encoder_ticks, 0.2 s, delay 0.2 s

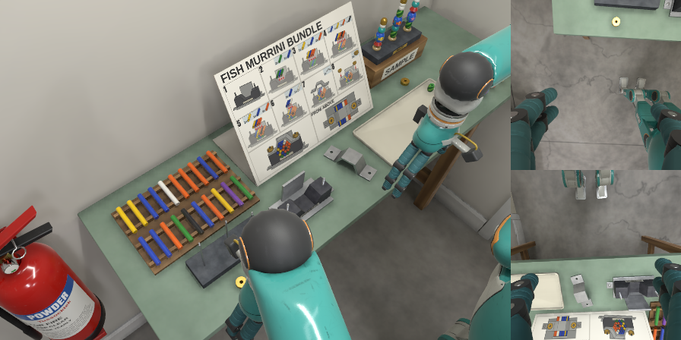R joints 106 33 -63 99 103 -100 1, 371 28 238, 0 0 -100, 0 100 0, 126, tips 0 -75 146, 12 74 147, -12 74 147. L joints 26 118 -3 107 -59 95 -68, 324 440 291, 0 0 -100, 0 -100 0, 107, tips 0 72 146, 12 -52 151, -12 -52 151. Torso joints 481. Base. Camera 188 576 933, 44 -36 -82, -63 -78 0
3250,2419,1331,3174,3215,910,2058,126,0,-75,146,12,74,147,-12,74,147,2343,3392,2019,3267,1375,3132,1270,107,0,72,146,12,-52,151,-12,-52,151,481,0,0,2048

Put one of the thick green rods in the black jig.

3250,2419,1331,3174,3215,910,2058,126,0,-75,146,12,74,147,-12,74,147,2343,3392,2019,3267,1375,3132,1270,84,0,72,145,12,-39,149,-12,-17,149,481,0,0,2048
